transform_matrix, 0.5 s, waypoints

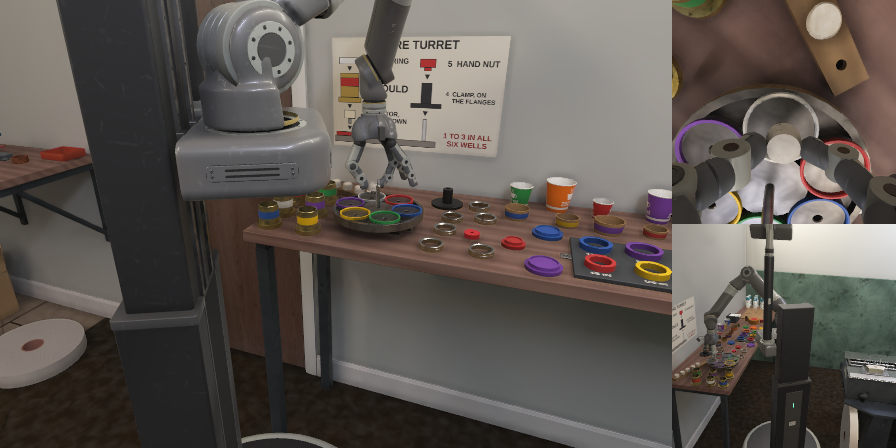R 315 454 95, 1 1 -100, 99 16 1, 24, tips 0 -25 175, 30 100 174, 0 22 178, -30 100 174. Base. Camera 115 -693 458, 8 92 -39, 100 -9 -1
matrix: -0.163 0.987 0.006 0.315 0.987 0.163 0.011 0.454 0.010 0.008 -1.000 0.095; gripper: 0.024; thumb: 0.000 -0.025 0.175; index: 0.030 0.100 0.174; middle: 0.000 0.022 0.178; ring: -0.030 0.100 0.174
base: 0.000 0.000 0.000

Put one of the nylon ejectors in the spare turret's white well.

matrix: -0.164 0.986 0.002 0.313 0.986 0.164 0.008 0.453 0.007 0.004 -1.000 0.090; gripper: 0.010; thumb: 0.000 -0.013 0.170; index: 0.030 0.095 0.176; middle: 0.000 0.000 0.170; ring: -0.030 0.095 0.176
